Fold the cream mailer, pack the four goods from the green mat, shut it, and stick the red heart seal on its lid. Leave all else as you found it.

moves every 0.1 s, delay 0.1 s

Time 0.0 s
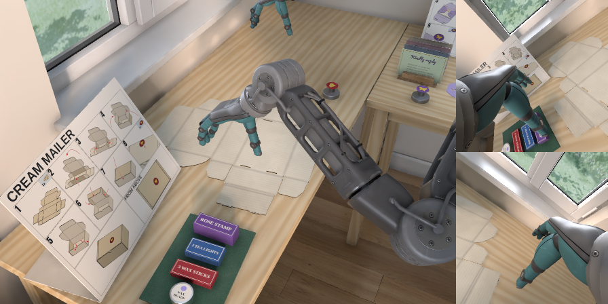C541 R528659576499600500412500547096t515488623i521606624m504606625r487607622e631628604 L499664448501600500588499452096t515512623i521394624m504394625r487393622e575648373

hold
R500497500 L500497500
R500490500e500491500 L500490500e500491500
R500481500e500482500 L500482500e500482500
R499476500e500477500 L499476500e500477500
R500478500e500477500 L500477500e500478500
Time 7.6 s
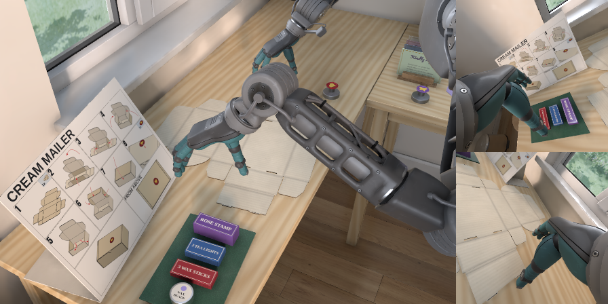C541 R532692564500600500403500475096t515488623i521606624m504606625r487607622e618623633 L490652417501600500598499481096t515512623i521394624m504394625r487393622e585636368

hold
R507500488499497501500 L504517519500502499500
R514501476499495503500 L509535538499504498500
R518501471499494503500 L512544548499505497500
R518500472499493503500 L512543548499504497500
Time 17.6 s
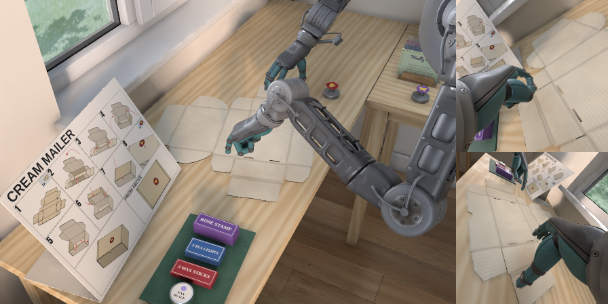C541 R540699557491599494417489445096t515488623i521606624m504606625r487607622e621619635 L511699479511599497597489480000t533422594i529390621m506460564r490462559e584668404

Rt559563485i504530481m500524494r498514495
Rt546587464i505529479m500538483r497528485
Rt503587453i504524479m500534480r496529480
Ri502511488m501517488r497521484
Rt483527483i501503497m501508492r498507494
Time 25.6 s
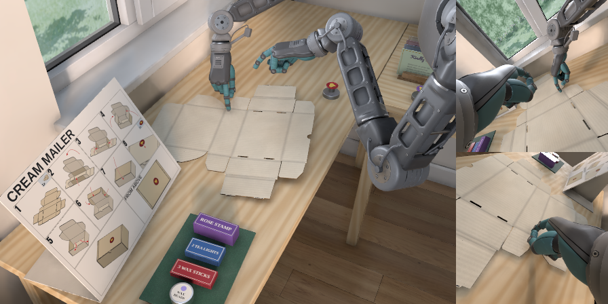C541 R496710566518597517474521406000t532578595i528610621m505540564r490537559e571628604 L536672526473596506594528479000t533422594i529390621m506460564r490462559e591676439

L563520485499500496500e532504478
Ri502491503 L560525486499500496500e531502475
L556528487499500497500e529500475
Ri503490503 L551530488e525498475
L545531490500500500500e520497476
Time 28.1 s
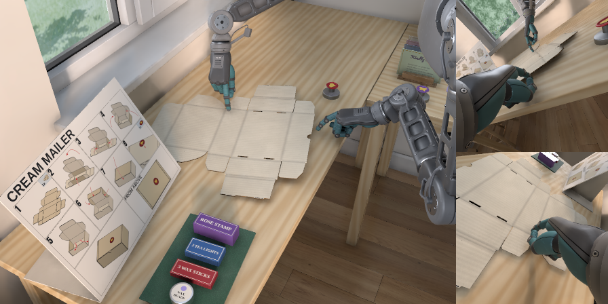C541 R495710566518597517474522406000t532578595i529610621m505540564r490537559e571628604 L574718516473596506594527477000t533422594i529390621m506460564r490462559e610674415

L490492502501500502500
Ri502490502 L496482501i500500501
L496472501500500501500i500499500
L494465501500500501500i500498499e494501503
Ri501490503 L490459502500500502500i500497499e492502505
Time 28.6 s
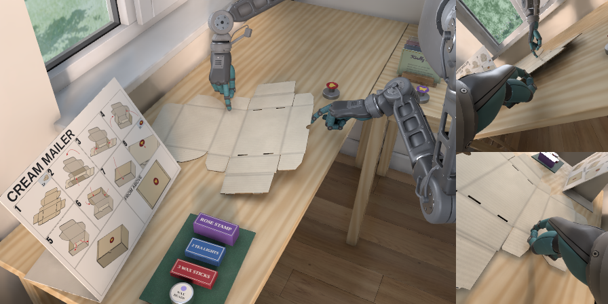C541 R496710566518597517474521406000t532578595i530608621m505540564r490537559e571628604 L568707517470595506592531478000t533422594i528392622m506460564r490462559e607675416

Ri500490503 L485456504501500502500e491502509
L477455506501500503500e487503514
Ri499493502 L469456508501500504500i500497499e482503518
L460458510e478502523
Ri499495502 L455460512500500499500e475501529
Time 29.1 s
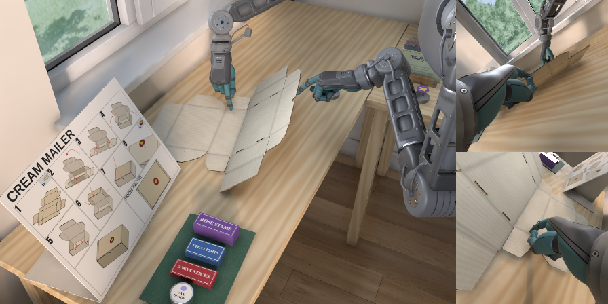C541 R496710566519597517475521406000t532578595i532605622m505540564r490537559e571628604 L554685521465593508591536478000t533422594i528391622m506460564r490462559e599676423

Ri498495502 L451466512i501496498e472499531
Ri498496502 L448474513499500498500e470497529
Ri498497502 L447483513499500498500e470494527
Ri498498501 L446489513500500498500e471492524
Ri497500501 L449497512i501498499e474492518
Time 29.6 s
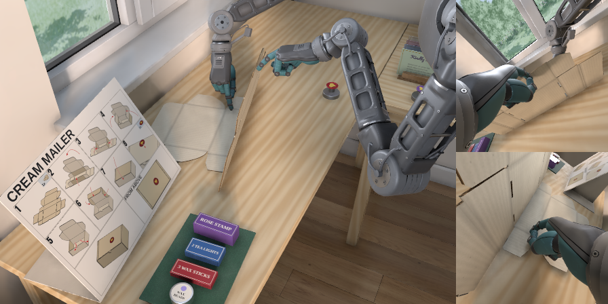C541 R496710566519597517475522406000t532578595i532606623m505540564r490537559e571628604 L526672527469595507592531477000t533422594i529389621m506460564r490462559e584674438

L456503510e478492513
Ri496500500 L475504505500500500500i500499499
Ri496499500 L496502500
Ri495500500 L524498493500500499500
Ri495501500 L547496487499499498500i500499500
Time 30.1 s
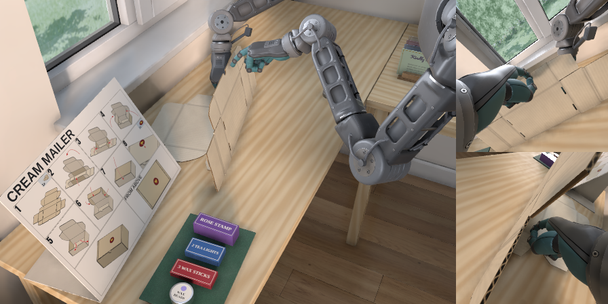C541 R497710566519597517476521405000t532578595i531607622m505540564r490537559e571628604 L515673530470595507592531477000t533422594i529389620m506460564r490462559e578672441

L560499484499500497500
Ri495502500 L563505483499500496500i500500501e528508484
L562514482499500496500e529506480
L561521483499500496500i500501500e531505477
Ri495502499 L559526484499500497500e531503476
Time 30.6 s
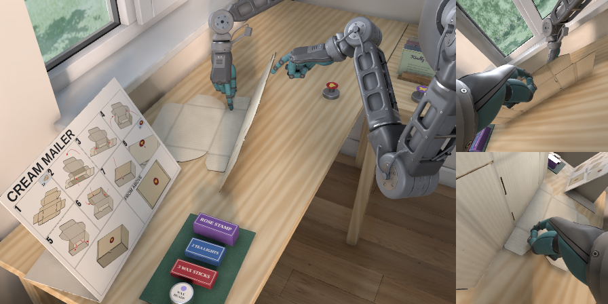C541 R497710567519597517476521405000t532578595i530609622m505540564r490537559e571628604 L548676522475597506594525477000t533422594i529389621m506460564r490462559e595676432

Ri495501499 L554528485499500498500e528501476
Ri495502499 L548530486e524498475
Ri495502499 L540530488500500500500
L525520492
hold
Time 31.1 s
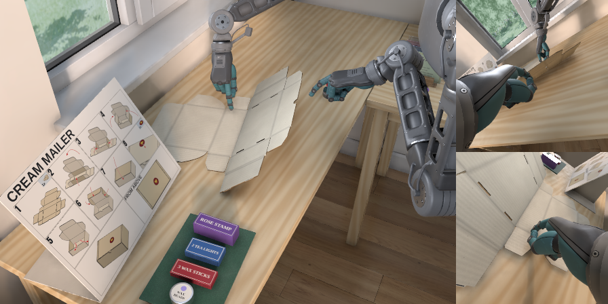C541 R497710566519597517476521405000t532578595i529609621m505540564r490537559e571628604 L570690517476597505594524477000t533422594i529390621m506460564r490462559e607676420

L501501499
Ri495502500
hold
hold
Ri495503499 L500500498
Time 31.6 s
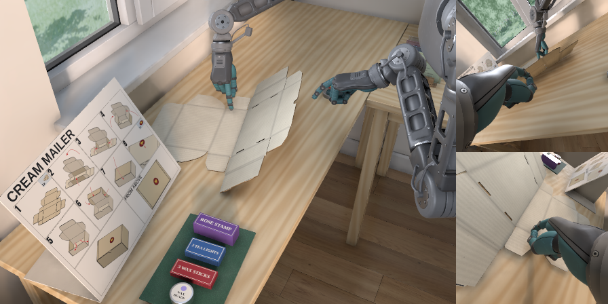C541 R497710567519597517477521405000t532578595i529609622m505540564r490537559e571628604 L570690517476597505594524477000t533422594i529390621m506460564r490462559e607676420

L499500497
L499500497
hold
Ri495503499
hold
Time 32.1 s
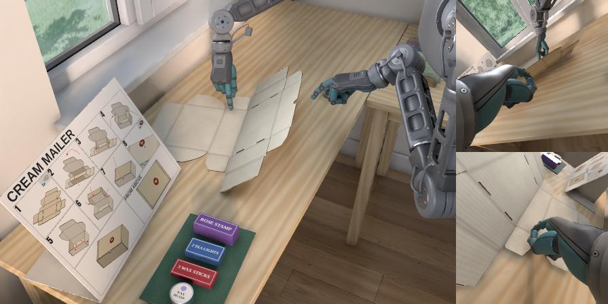C541 R497710567519597517477521405000t532578595i529609622m505540564r490537559e571628604 L569690517476597505594524477000t533422594i529390621m506460564r490462559e606675420

R503510497 L502505498
R503504495i495503499 L504520498500500501500
R505495491505501500500 L505534499
R515485488504503503500e511486521 L506539499e500498492
R526474488503505506500i502500500 L504537501500501501500e498498494
